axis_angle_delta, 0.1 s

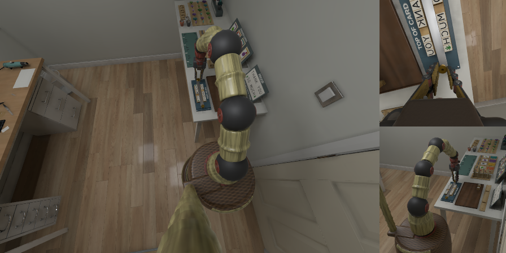R 741 -77 56, 1 0 -100, 31 95 0, 23. Base. Camera 33 176 873, 36 -9 -93, -25 -97 0

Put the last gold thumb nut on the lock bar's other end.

position: 0.0 0.1 -0.1; rotation: 0.18 0.96 -0.21 0.2; gripper: 1.4
base: 0.0 0.0 0.0
